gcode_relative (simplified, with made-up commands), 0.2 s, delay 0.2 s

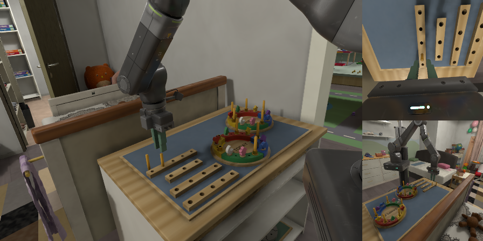R 277 510 98, 0 0 -100, -52 -86 0, 20. Base. Camera -276 232 439, 87 32 -39, 31 -95 -9

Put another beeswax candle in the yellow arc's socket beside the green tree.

G91 G1 X-0.1 Y-0.3 Z-1.1
